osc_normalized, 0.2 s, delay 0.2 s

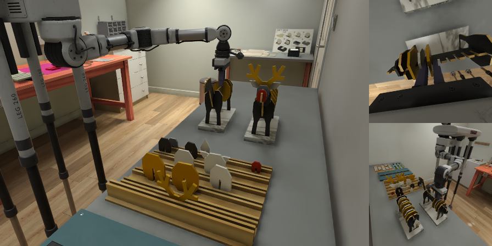R 659 479 178, 1 0 -100, 2 -100 0, 13. Base. Camera 955 -640 493, -37 83 -41, 92 40 -2

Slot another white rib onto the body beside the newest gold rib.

[0.030, -0.116, 0.147, 0.000, 0.000, 0.000, 0.76, 0.000, 0.000, 0.000]
